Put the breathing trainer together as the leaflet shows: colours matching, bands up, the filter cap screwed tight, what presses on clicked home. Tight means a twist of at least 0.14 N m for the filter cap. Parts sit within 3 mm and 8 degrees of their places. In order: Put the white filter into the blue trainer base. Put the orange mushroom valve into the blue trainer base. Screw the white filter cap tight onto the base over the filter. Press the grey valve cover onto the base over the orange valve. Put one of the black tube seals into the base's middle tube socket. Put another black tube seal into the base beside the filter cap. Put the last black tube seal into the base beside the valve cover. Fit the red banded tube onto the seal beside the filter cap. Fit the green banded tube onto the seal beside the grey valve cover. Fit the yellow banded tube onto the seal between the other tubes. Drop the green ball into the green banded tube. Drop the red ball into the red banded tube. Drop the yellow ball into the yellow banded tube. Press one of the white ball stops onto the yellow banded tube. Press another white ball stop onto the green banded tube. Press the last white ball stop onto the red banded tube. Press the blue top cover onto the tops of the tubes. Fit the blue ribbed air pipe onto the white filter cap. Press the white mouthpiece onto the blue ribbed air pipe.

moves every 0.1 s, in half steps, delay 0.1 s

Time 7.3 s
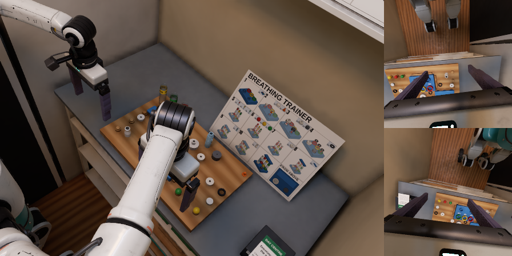C551 R515670335500600500426500567128e491607264 L455684409500600500426500567128e383613427

hold
L498502504501500502500
L487506517504496507500
L468512539511490514500e500486488
L447514562517484523500e496474479
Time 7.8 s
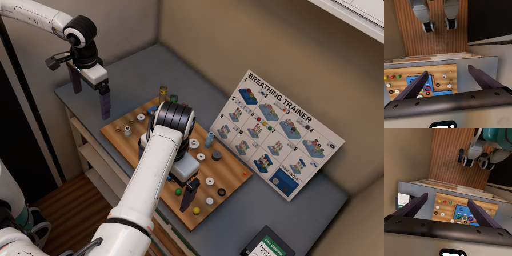C551 R515670336500600500426500567128e491607264 L451685415492600506423490563128e382612426

L432508579520480528500e498470475
L421498588522476531500e497470473
L417488589524474530500e496472472
L421480577522476527500e497474473
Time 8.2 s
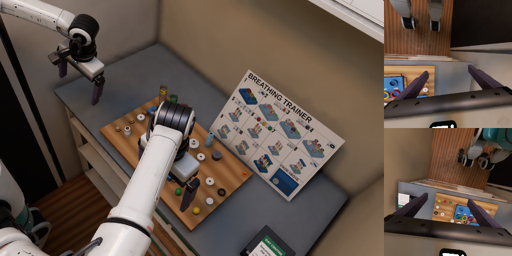C551 R515670335500600500426500567128e491607264 L433685434469593518418464545128e381606421

L435478558516480521500e498478478
L457482537511486514500e499486484
L482492516
L495498503
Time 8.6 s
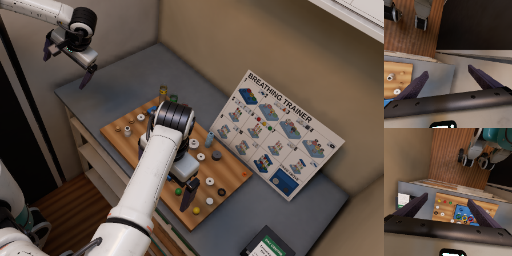C551 R515670335500600500426500567128e491607264 L426682440460589521418455535128e381603418

hold
L500500500
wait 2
R502500496500502500500
R505498490502506499500
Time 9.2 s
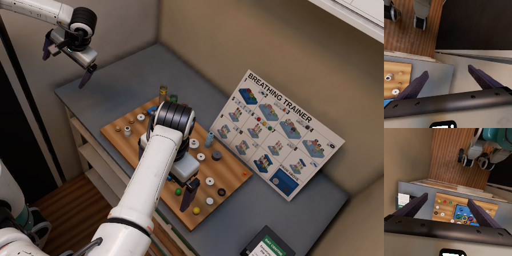C551 R515670335500600500426500568128e491607264 L426682440460589521418455535128e381602418

R508498483503510501500
R509498477504514502500
R512498474504518502500e493508474
R513500468504520502500e490508469
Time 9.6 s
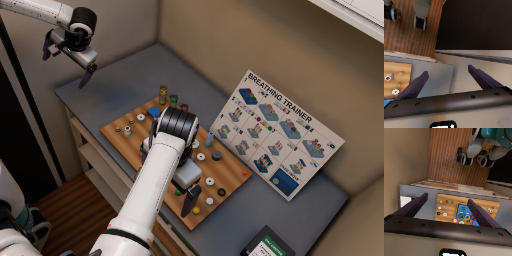C551 R517669331499600503434497575128e490609259 L426682440460589521418455535128e381602418

R514500465506522501500e489516464
R513504461507526503500e491524460
R512506459507528507500e492528458
R510510460508528509500e495532458
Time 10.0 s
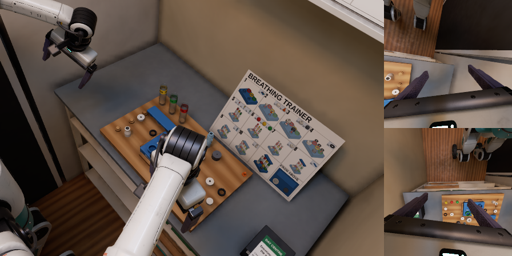C551 R520670323498600508447492585128e488614250 L426682440460589521418455535128e381602418

R509516461508530509500e495538458
R505520463508530512500
R501524468509528514500
R497528476509528514500
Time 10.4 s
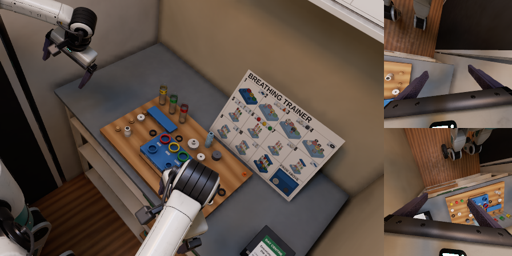C551 R521673315492598516469482593128e488624241 L426682440460589521418455535128e381602418

R492532484508526516500e503554472
R488534493507524519500e512564478
R487538501506522520500e514564484
R483538511506518520500e517564494
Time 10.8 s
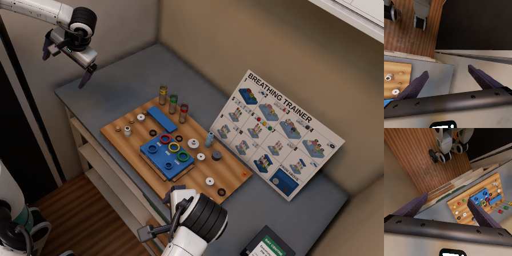C551 R519682313482595526493472596128e489637236 L426682440460589521418455535128e381602418

R477534519503514519500e523564502
R473532529502512518500e529562512
R473530536499508517500e532556520
R472524542498506515500e534544528
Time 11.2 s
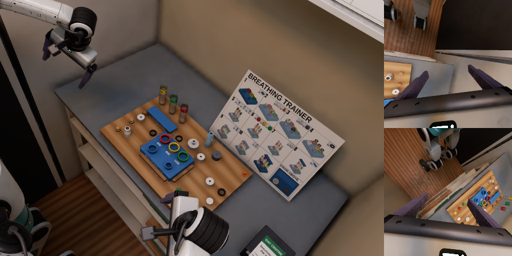C551 R513689319472591530506470595128e495650238 L426682440460589521418455535128e381602418

R473522543494504513500e534540535
R476516544494502509500e535534540
R479514544492500505500e533524541 Le500500500
R484510541491500501500e532514543
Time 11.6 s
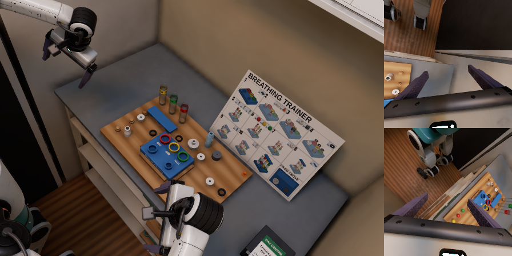C551 R508693328466590527510475596128e502658246 L426682440460589521418455535128e381602418

R487506544489500498500e531502549 Le499500498
R494506539488502493500e529494546
R500504533489502490500e522488543 Le500500500
R504502528488502489500e519482540
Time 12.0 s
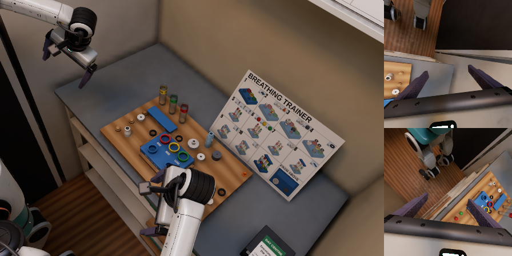C551 R507694336469593520510483598128e508657256 L426682440460589521418455535128e381602418

R509498525489504486500e516478540
R508496521488504484500e514474536
R511494517488504484500e510470531
R512492516490504485500e507468526
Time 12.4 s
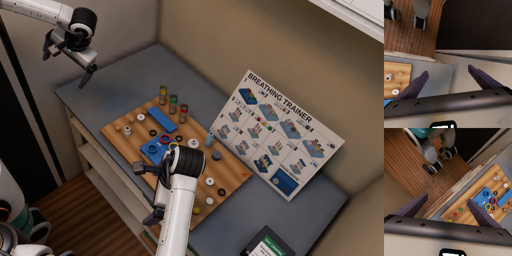C551 R508693341479597511511491599128e512651264 L426682440460589521418455535128e381602418

R513492513490504485500e506474525
R515490509492504484500e504476521
R514490508493504485500e501472516
R512490504494504487500e500474514
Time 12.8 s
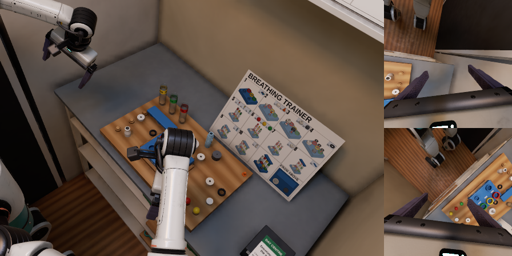C551 R512691343492600504514498599128e513645269 L426682440460589521418455535128e381602418

R512492504495504489500e499480510
R509494504495504492500e500484512
R508494502497504495500e500488507
R504496500500502496500
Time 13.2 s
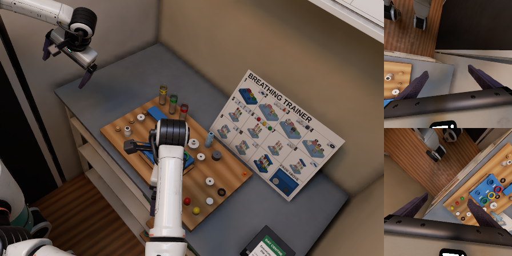C551 R514690344499600500517500599128e513641271 L426682440460589521418455535128e381602418

R502498499
hold
hold
B501500501
B509500505
